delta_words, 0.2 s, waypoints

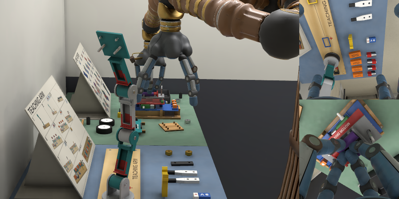R 12 532 2103, 0 100 0, -2 0 100, 6, tips 0 -23 178, 14 0 182, 0 3 176, -14 1 182. L 63 365 1416, 0 100 0, 79 0 61, 195, tips 0 110 179, 110 0 179, 0 -110 179, -110 0 179. Base. Camera 652, 1 27 96, 100 -2 0

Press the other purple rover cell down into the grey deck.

R down 9 away 1 tipaway 0 close 6t500504498i487500492m500499498r511499492 L left 1 B500500500
